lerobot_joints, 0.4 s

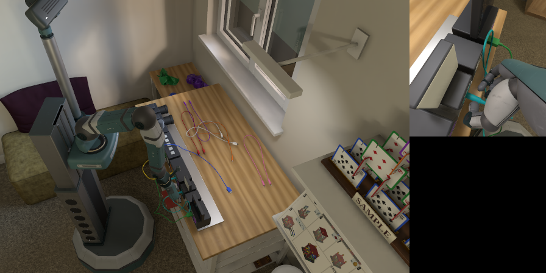R joints 17 54 126 -23 68, 474 -89 836, 25 51 -83, 27 -86 -44, 14, tips 17 27 106, 17 68 107, 6 44 73. Torso joints 758. Base. Camera 548 -1015 2351, 3 66 -75, 100 -1 4
{"j1.pos": 17.2, "j2.pos": 54.5, "j3.pos": 125.9, "j4.pos": -22.5, "j5.pos": 67.5, "grip.pos": 14, "thumb_x.pos": 17.0, "thumb_y.pos": 26.7, "thumb_z.pos": 106.2, "index_x.pos": 17.3, "index_y.pos": 67.6, "index_z.pos": 107.4, "middle_x.pos": 6.4, "middle_y.pos": 43.6, "middle_z.pos": 73.4, "t1.pos": 758.4, "forward.pos": 0.0, "left.pos": 0.0, "turn_left.pos": 0.0}

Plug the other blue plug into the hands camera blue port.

{"j1.pos": 21.0, "j2.pos": 44.6, "j3.pos": 134.8, "j4.pos": -21.9, "j5.pos": 66.0, "grip.pos": 14, "thumb_x.pos": 17.0, "thumb_y.pos": 26.2, "thumb_z.pos": 106.1, "index_x.pos": 17.3, "index_y.pos": 67.6, "index_z.pos": 107.5, "middle_x.pos": 6.4, "middle_y.pos": 43.8, "middle_z.pos": 73.7, "t1.pos": 758.5, "forward.pos": 0.1, "left.pos": 0.0, "turn_left.pos": 0.0}
